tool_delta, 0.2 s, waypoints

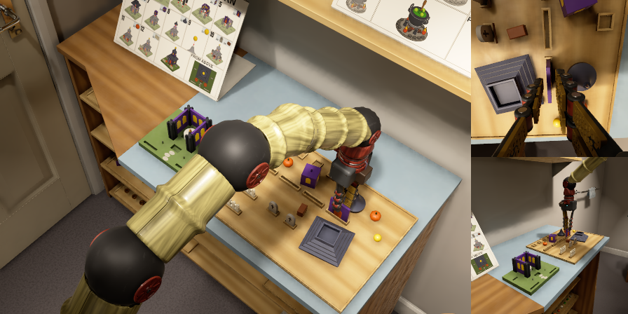R 249 1225 798, -1 100 0, 67 1 74, 18. Base. Camera 1305, 0 80 61, 100 0 0

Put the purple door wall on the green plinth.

R500500508498499499482 B499500500
